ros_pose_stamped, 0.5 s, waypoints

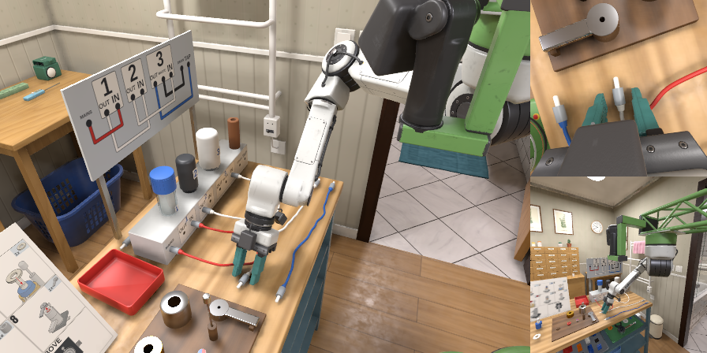R 724 126 18, 7 45 -89, 99 -15 0, 38. Base. Camera 466 644 712, 30 -75 -58, -93 -37 0
pose: {position: {x: 0.7236, y: 0.1257, z: 0.0177}, orientation: {x: -0.736, y: -0.635, z: -0.177, w: 0.153}}
gripper: {position: 0.0383}
base: {forward: 0.0000, left: 0.0000, turn_left: 0.000}

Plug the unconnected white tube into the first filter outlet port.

pose: {position: {x: 0.7237, y: 0.1258, z: 0.0179}, orientation: {x: -0.736, y: -0.635, z: -0.177, w: 0.153}}
gripper: {position: 0.0003}
base: {forward: 0.0001, left: 0.0000, turn_left: 0.000}
